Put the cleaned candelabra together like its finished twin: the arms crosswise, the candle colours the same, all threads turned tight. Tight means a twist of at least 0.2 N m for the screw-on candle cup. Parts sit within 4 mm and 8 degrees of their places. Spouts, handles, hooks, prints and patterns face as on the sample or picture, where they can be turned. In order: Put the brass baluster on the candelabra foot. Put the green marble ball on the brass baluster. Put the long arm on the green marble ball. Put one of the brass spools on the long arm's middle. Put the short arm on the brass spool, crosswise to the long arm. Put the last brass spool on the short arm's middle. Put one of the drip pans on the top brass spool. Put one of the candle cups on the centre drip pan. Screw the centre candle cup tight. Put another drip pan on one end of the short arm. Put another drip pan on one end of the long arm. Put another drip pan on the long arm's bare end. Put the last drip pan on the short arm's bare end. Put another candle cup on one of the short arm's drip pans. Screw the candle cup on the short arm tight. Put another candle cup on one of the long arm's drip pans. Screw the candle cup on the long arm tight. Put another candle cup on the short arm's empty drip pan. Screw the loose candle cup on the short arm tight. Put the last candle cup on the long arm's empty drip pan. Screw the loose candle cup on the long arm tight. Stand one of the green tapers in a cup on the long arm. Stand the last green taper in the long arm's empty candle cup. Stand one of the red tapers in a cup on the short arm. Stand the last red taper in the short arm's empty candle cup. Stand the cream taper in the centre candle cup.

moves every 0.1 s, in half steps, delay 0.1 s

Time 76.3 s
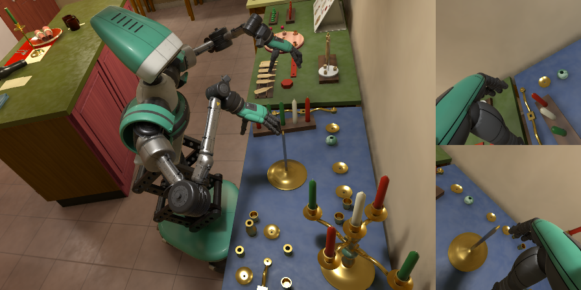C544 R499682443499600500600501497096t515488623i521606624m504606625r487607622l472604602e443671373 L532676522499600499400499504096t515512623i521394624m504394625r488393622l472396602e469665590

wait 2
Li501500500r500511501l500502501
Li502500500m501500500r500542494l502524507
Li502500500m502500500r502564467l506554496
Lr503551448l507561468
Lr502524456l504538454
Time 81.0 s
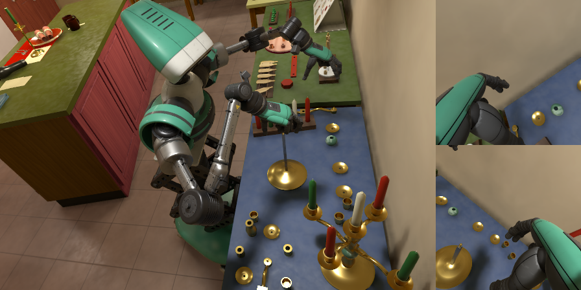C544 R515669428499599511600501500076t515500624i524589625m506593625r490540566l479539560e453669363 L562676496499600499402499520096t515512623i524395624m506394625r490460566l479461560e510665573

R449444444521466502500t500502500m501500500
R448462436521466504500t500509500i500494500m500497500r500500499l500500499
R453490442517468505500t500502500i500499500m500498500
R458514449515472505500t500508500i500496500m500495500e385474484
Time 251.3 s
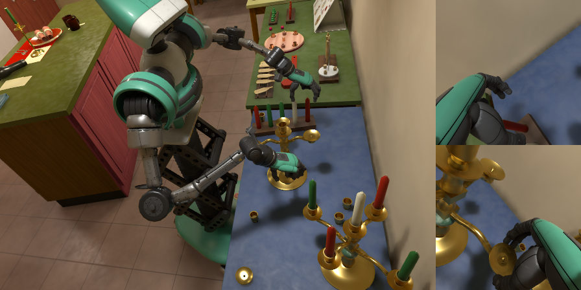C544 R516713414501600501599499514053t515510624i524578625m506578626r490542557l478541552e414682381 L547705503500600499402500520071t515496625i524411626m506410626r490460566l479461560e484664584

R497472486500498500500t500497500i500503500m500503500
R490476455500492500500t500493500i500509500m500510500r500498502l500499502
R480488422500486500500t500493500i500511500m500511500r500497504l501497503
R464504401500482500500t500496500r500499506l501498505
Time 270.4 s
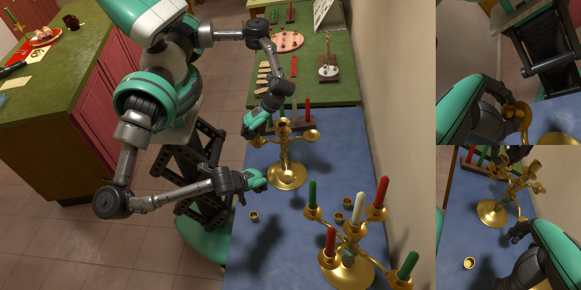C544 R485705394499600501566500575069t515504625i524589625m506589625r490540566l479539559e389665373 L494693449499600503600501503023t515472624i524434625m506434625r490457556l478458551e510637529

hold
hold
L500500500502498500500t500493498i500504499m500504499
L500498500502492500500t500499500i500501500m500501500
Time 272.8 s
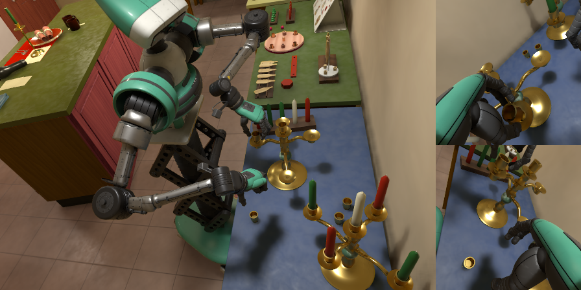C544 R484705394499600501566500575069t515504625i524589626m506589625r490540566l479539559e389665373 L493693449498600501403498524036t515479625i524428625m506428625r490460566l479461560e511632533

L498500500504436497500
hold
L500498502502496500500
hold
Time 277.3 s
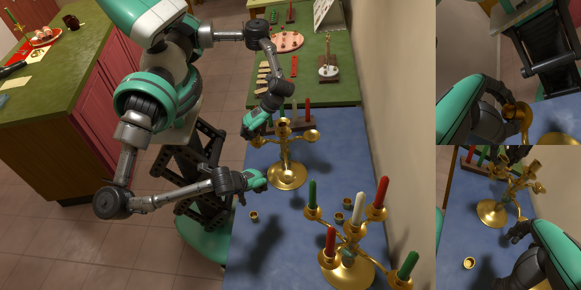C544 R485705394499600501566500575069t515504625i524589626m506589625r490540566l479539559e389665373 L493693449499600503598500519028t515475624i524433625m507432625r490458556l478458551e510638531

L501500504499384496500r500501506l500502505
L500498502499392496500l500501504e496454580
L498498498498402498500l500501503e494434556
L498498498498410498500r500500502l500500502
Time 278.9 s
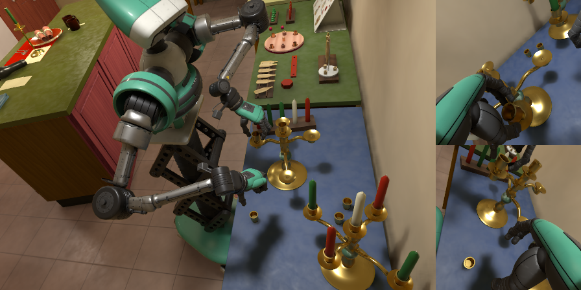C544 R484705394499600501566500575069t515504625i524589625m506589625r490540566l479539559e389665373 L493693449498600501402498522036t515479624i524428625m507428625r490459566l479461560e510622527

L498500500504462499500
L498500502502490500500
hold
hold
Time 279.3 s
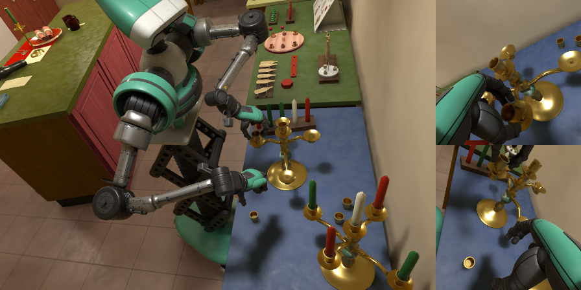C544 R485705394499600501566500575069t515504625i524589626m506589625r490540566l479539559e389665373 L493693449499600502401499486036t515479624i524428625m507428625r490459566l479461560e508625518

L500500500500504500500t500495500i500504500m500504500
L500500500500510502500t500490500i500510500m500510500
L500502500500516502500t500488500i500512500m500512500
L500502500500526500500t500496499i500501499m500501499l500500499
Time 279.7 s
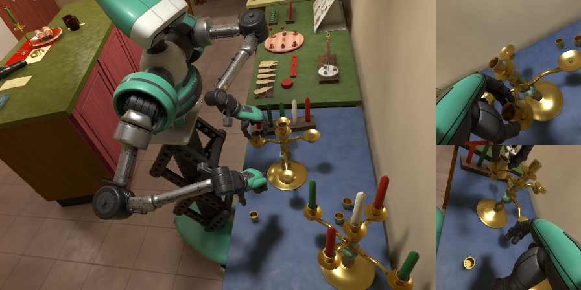C544 R484705394499600501566500575069t515504625i524589625m506589625r490540566l479539559e389665373 L493693449499600502401499488028t515475624i524432625m507432625r490459566l479461560e508625519

L500502502500558502500t501492497i499501498m499501498r500500498l500500498
L498502500500592502500t502486495i499502498m499503497r500500497l501500497e512468577
L500500502499612504500i499504499
L500500502499616504500i499506499m500505499r500500497l501499497
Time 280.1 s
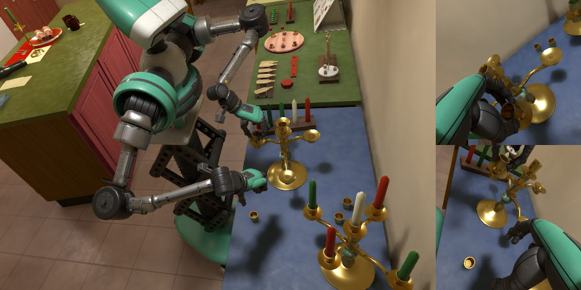C544 R484705394499600501566500575069t515504625i524589626m506589625r490540566l479539559e389665373 L493694449498600503403498525024t515472624i524434624m506434624r490459564l479461558e510622527

L502500502499616504500t500489497r500500497e499482606
L500500500498614502500l500500498
L500500500499602504500r500500497l500500498e490468555
Re500498500 L500500500499586504500l500500498e489462528
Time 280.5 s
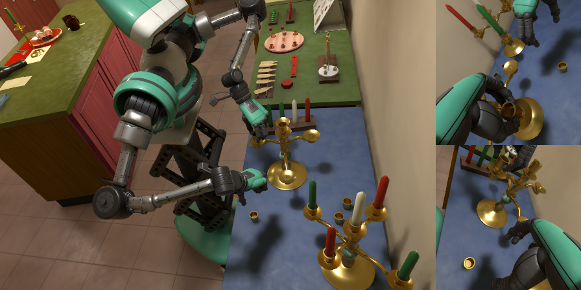C544 R484705394499600501566500575069t515504625i524589626m506589625r490540566l479539559e389666373 L493694449499600504450496587023t516472624i524434625m506434625r490460561l479460555e510618546

L500498500499576504500
L500502500498572502500m500506498r500499498l500499498
L502498500498570502500
L500500500499570504500e512582508
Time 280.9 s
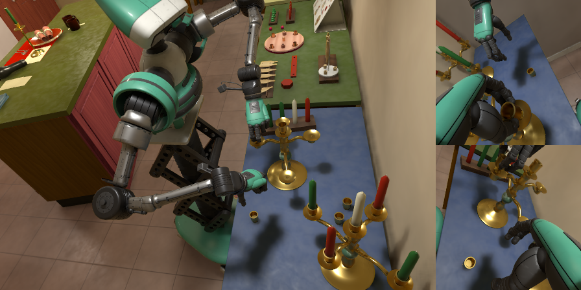C544 R484705394499600501566500575069t515504625i524589626m506589625r490540566l479539559e389666373 L493694449499600504504496600023t515472624i523434625m506434625r490459558l479460553e509613550

L500500500499582504500t500488497m500505498r499499499l500499499e512620500
L500500500501600504500
L500500500498612502500
L498500500498616502500r500499499
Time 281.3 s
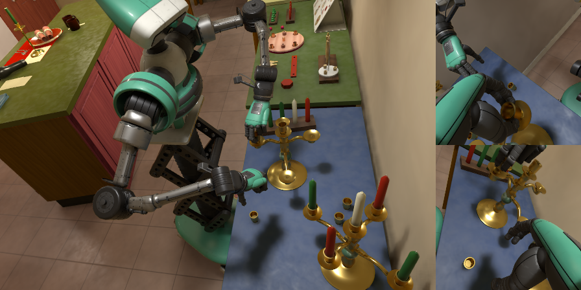C544 R485705394499600501566500575069t515504625i524589626m506589625r490540566l479539559e389666373 L493693449498600503557498582023t515472624i523434625m506434625r490458557l478458551e511631549

L498500500498616502500
L498500500500616502500e492508392
L498500500500590502500
L498498500502546500500
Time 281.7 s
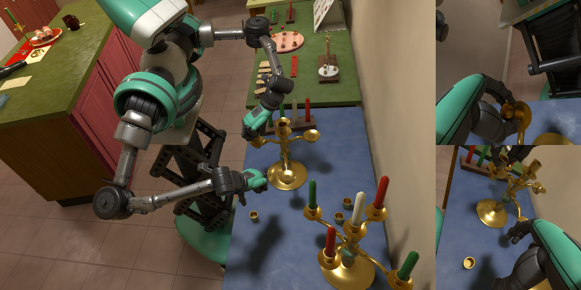C544 R485705394499600501566500575069t515504625i524589625m506589625r490540566l479539559e389665373 L493694449499600502598501517023t514472624i523435625m506434624r490457556l478458551e510638531

hold
hold
L498500500500500498500
hold
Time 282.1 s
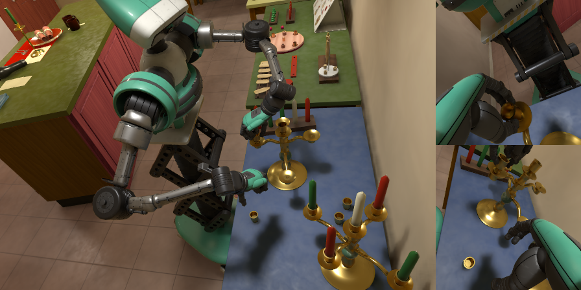C544 R485705394499600501566500575069t515504625i524589625m506589625r490540566l479539559e389665373 L493693449498600503600502497023t514473624i523435625m506434624r490457556l478458551e509637525

hold
L498498500502496498500t501491498i500503499m500503499
L498498500502490498500t500497500i500501500m500501500
L498498500500484498500t500501500i500499500m500499500
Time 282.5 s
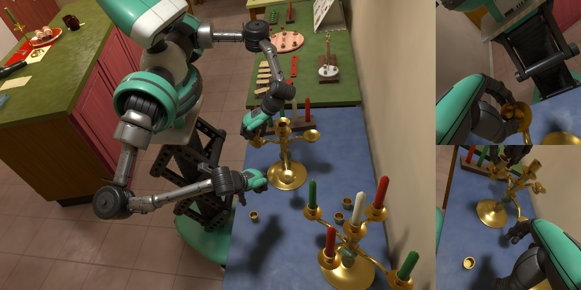C544 R485705394499600501566500575069t515504625i524589625m506589625r490540566l479539559e389665373 L493693449498600503600502498023t514473624i524435625m506434625r490457556l478458551e509637525

L500498500500472498500t500501500i500498500m500499500
L500500500500440498500t500501500i500498500m500498500e508494555
L500500500501406496500t500502500i500497500m500497500
L500500502501386496500t501502500i500497500m500497500
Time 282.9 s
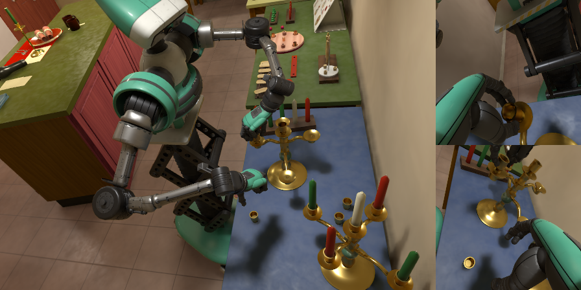C544 R484705394499600501566500575069t515504625i524589626m506589625r490540566l479539559e389665373 L493693449499600503596500527028t513476624i524433625m506433625r490457556l478458551e510637531

L500500502499384496500e499468594
L500498502498392498500t501501500i500498500m500498500r500501502l500501502
L500498500497400496500t501501500i500498500m500498500r500501504l501502503e493432552
L500498500500408498500r500503505l501502506
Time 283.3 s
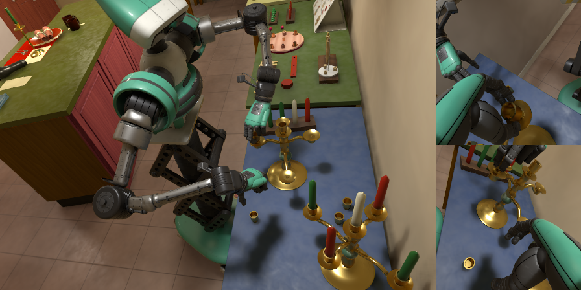C544 R485705394499600501566500575069t515504625i524589626m506589625r490540566l479539559e389665373 L493693449498600503550498586033t514477624i524430625m506430625r490458557l478459552e511632548

L498498500500416498500r500501506l500500504e495452515
L498500500500418498500t500501500l500500503
L498502500500414498500r500499503l500500502e501502494
L502494498500408498500i500499500r500500502
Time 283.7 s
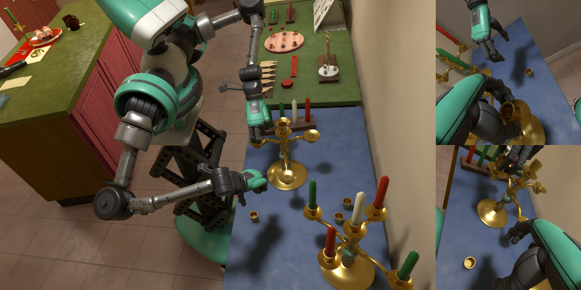C544 R484705394499600501566500575069t515504625i524589626m506589625r490540566l479539559e389666373 L493694449498600503494497600035t515478624i524428625m506428625r490460563l478460557e510622553

L500498498500402498500r500500502l500500501
L500500498499394496500l500500501
L500500498501386496500r500500501e506520408
L502500498501380496500
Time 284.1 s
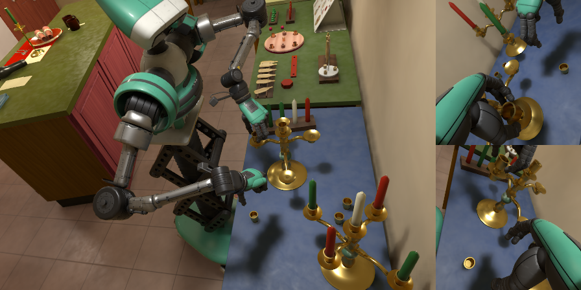C544 R484705394499600501566500575069t515504625i524589626m506589625r490540566l479539559e389666373 L493693449498600502432497573035t515478624i524428625m506428625r490460565l478460559e511625546

L502498498501390496500l501501501e495518393
L498504502504430497500
L500500502
L500498502502494500500
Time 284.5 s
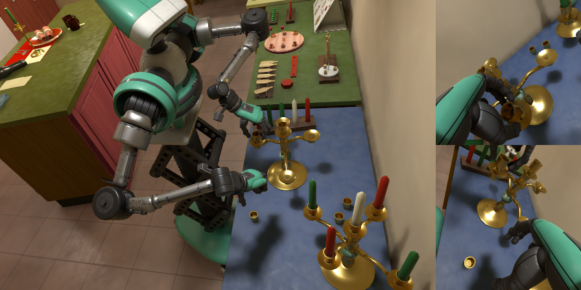C544 R484705394499600501566500575069t515504625i524589625m506589625r490540566l479539559e389665373 L493693449499600502402498521035t515478624i524428625m506428625r490460566l479461560e510629528

hold
hold
L500500500i500499500
L500500500500504500500t500494500i500505500m500505500
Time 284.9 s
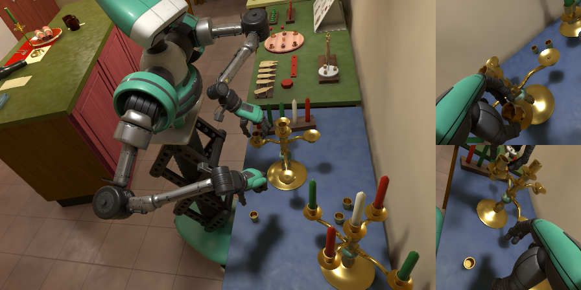C544 R484705394499600501566500575069t515504625i524589626m506589625r490540566l479539559e389665373 L493693449499600502402498520035t515478624i524428625m506428625r490460566l479461560e510629527

L500500500500510500500t500489500i500511500m500511500
L500500502500516500500t500489500m500511500
L500502502500526502500t500500499i500498500m500498500
L500502502500560502500t501494498i499498499m500499498r500500499l500500499
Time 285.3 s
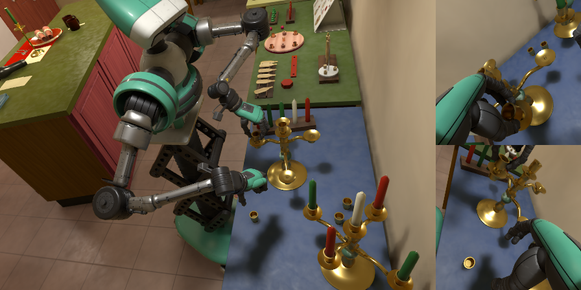C544 R485705394499600501566500575069t515504625i524589625m506589625r490540566l479539559e389665373 L493693449499600502404498528024t515474625i524434626m506435626r490460566l479461560e510628529

L500502502500594502500t501489496i499501498m500502497r500500497l500500497e501480585
L500500502499614504500t500488497i499504499m500505498l501500497
L502500502499616504500t500488497i499505499m500506499r500500497e492476591
L502500500499606504500r500500497l501499497e491470563
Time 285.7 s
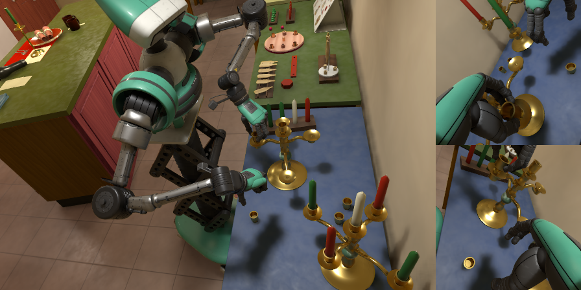C544 R484705394499600501566500575069t515504625i524589625m506589625r490540566l479539559e389665373 L493694449498600503439496579024t516472624i523432625m506433624r490460563l479461557e511625543

L502498500498594502500i500506499e492464532
Re500502500 L502498500499584504500t499489497r500500497l500500498
L502500500497580505500m500506498r500500497l500500498
L502498498498578502500e503528504
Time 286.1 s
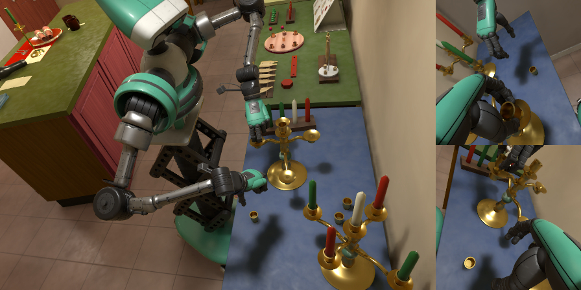C544 R484705394499600501566500575069t515504625i524589626m506589625r490540566l479539559e389666373 L493694449499600504499496600023t516472624i524433625m506433625r491460560l479460554e509619552

L500500498498582502500e507574495
L500500498499592504500i499504499r499499498l500499498e507592480
L500502500499604504500
L500500500501612504500
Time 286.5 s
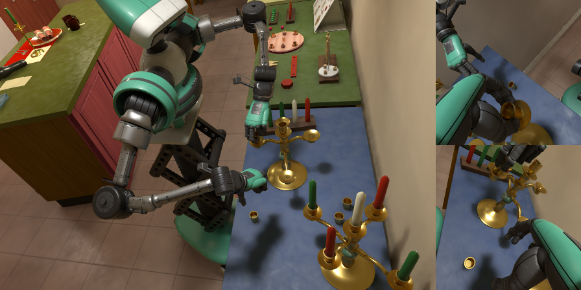C544 R484705394499600501566500575069t515504625i524589626m506589625r490540566l479539559e389665373 L493694449499600503555498584023t516472624i524434625m506434624r490459558l479460552e510630550

L500500498501616504500r500499499l500499499
L498498498501618504500e497514393
L498498498498612502500
L498498498500574502500t499488497r500498499
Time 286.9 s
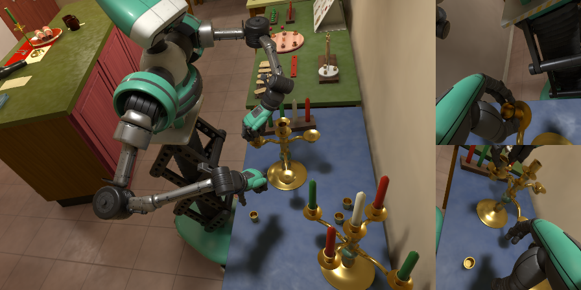C544 R485705394499600501566500575069t515504625i524589625m506589625r490540566l479539559e389665373 L494694449499600503598501520023t516472624i524433625m506434624r490459556l478458551e510638534

L498498500500532500500
hold
hold
L498498500502500500500
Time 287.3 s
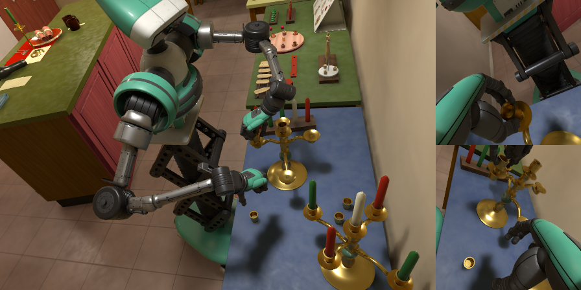C544 R485705394499600501566500575069t515504625i524589626m506589625r490540566l479539559e389666373 L494694449499600502600502497023t515472624i524434625m506434625r490457556l478458551e509638525

hold
hold
L498498500500496498500t499494498i500502499m500502499
L498498500500490498500t499500500i500501500m500500501
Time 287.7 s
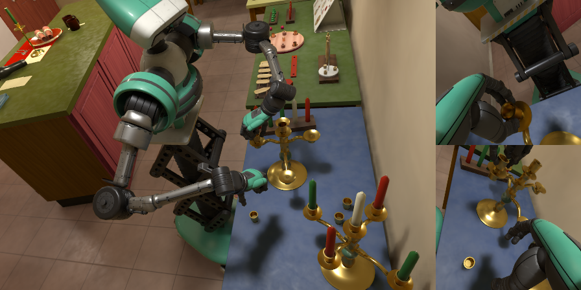C544 R485705394499600501566500575069t515504625i524589626m506589625r490540566l479539559e389666373 L494694449498600503600502497023t515472624i524434625m506434625r490457556l478458551e509638525

L498498500502484498500t500501500i500499500m500499500
L498498500502474500500t500501500i500498500m500498500e504494522
L500500500500444498500t500501500i500497500m500498499
L500500500500412498500t500502500i500496500m500497500
